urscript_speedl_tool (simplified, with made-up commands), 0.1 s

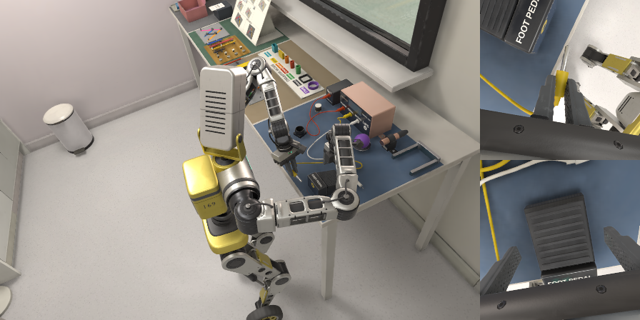R 197 1072 871, -10 99 -4, 38 0 -92, 110. L 32 1046 872, 15 96 -22, -81 0 -58, 14. Base. Camera 1153, -13 73 67, 98 18 0

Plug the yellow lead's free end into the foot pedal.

right: speedl(in_tool([0.000, 0.000, 0.000, 0.00, 0.00, 0.00]), a=5)
right: rq_move(1)
left: speedl(in_tool([0.027, 0.021, 0.016, 0.18, 0.11, -0.66]), a=5)
left: rq_move(254)
set_base([0.000, 0.000, 0.00])
